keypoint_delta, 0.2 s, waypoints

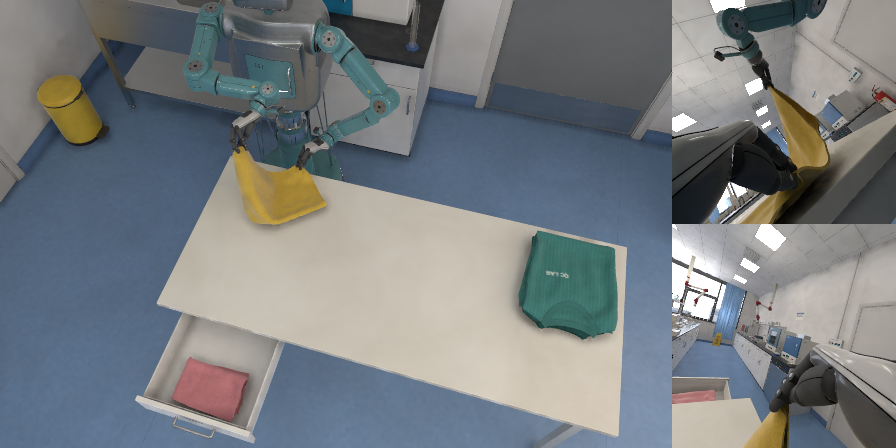R -374 1524 1242, -12 73 -67, -78 -49 -39, 0, tips 1 58 119, 19 31 117, 11 59 128. L -202 1812 1385, -56 59 -59, 34 80 49, 0, tips 13 -38 126, 22 -50 125, 3 -50 126. Base. Camera 2678, -3 85 52, 100 3 0

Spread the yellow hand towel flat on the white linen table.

R474490504509503505505507507t518524487i499497498m494480490 L506474484491502513492503511t506460480i496525487m502513492 B500500500
